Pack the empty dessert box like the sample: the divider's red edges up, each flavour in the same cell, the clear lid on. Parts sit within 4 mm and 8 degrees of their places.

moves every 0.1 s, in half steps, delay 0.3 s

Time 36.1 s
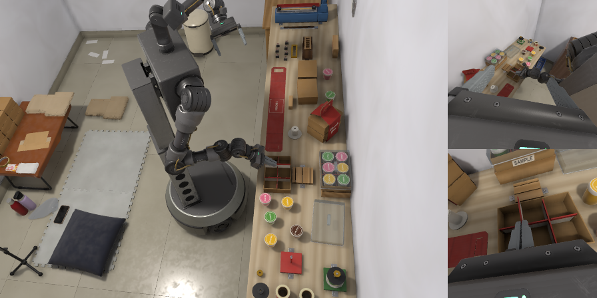C554 R504896499578562492490500401001e385866493 L465773572533550420406512468110e448760684

R500512500
R498512500
R498514502
R500512502
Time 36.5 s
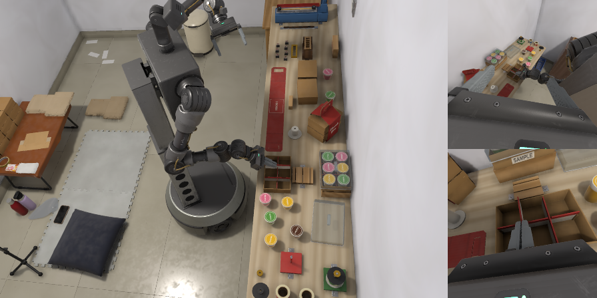C554 R504899499578562492490500401001e385866493 L465773572533550420406511468110e448760684

R500512500
R500512500
R498514500
R500510500
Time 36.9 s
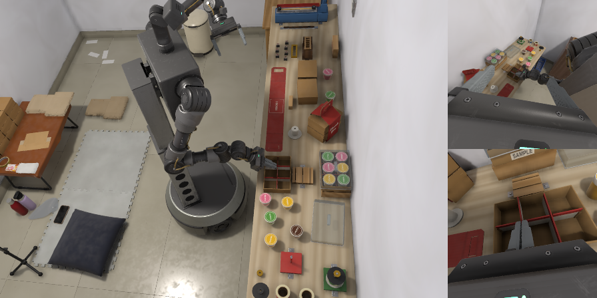C554 R504901499578562492490500401001e385866493 L465773572533550420406512468110e448760684

hold
hold
R500502500500500500513
hold
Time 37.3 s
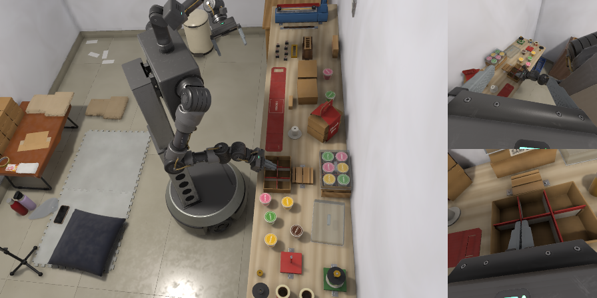C554 R504903499578562492490500401001e384866493 L465773572533550420406512468110e448760684

hold
hold
hold
hold
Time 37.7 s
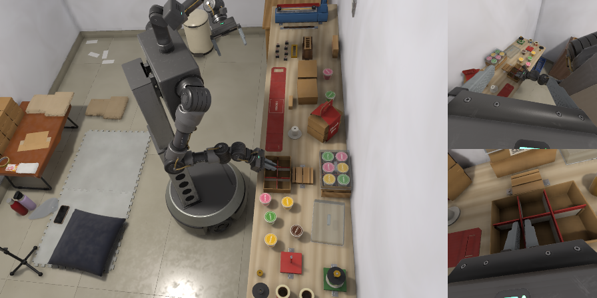C554 R504904499578562492490500401014e384866493 L465773572533550420406512468110e448760684

R500484500
R500466498500500500504
R498442488500502500500
R495428472500504500511
R490428440498508500500
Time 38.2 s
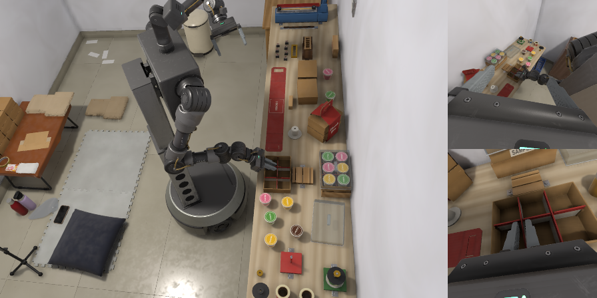C554 R504901499578562492490500401014e384866493 L465773572533550420406512468110e448760684

R486444410498514500508
R483468389500518500500
R481488379502520500507
R481502375500520500500
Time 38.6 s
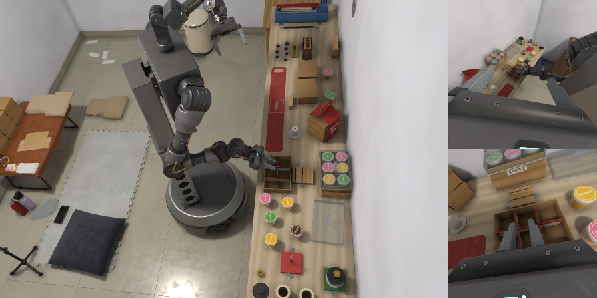C554 R502888489578562488485499401033e384862482 L465773572533550420406511468110e448760684

R479508377500520500508
R479508377500522500500
R479508377500524500507
R479508377500524500500
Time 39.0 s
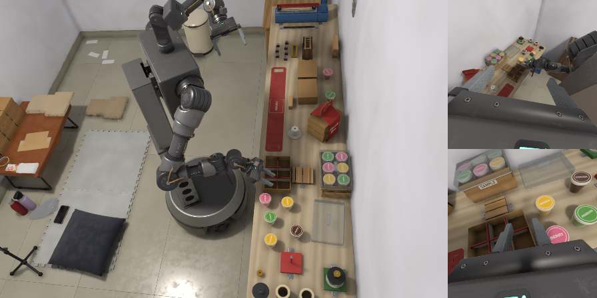C554 R499887465575562478472500404048e382848459 L465773572533550420406512468110e448760684

R479508375498522500507
R479508375498522500500e491480486
R479508377500522500508e491508514
R477508379500520500500e493522524
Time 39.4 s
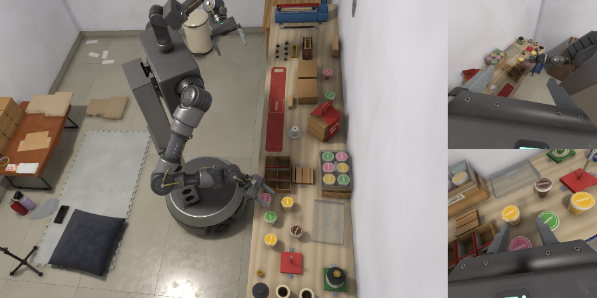C554 R495889441571562467457500410062e382837448 L465773572533550420406512468110e448760684

R477508383500518500500e503516514
R482508401500514500500e508506498
R487506422500510500500
R492502456
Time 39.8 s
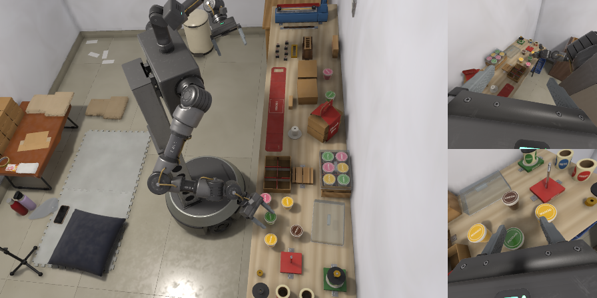C554 R492890417566562457446500416070e381839451 L465773572533550420406512468110e448760684

R497500482
R498498498498502500500
hold
hold
